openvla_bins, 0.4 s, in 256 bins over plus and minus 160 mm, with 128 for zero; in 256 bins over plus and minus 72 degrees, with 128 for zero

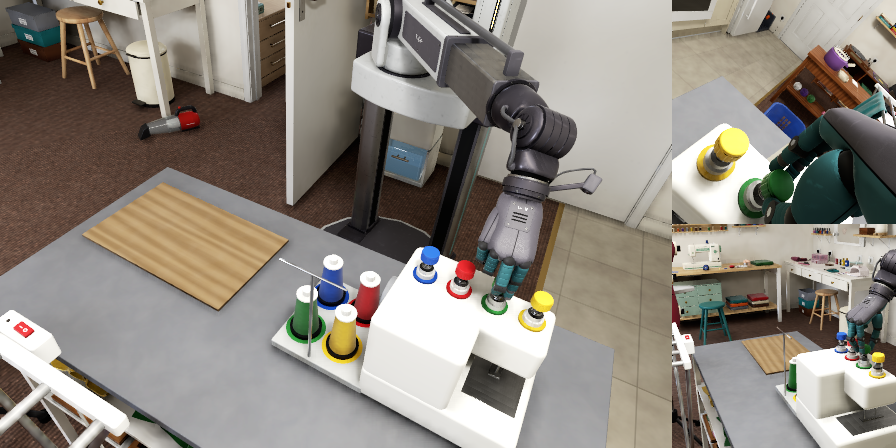R 259 91 724, -5 76 65, -38 59 -71, 22, tips 13 27 122, 24 63 123, 6 64 123, -8 29 66, -16 31 57. Base. Camera 798, 6 -76 -65

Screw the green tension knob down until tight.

126 128 128 123 189 180 20 128 128 128 128 128 128 128 128 128 128 128 128 128 128 128 128 128 128
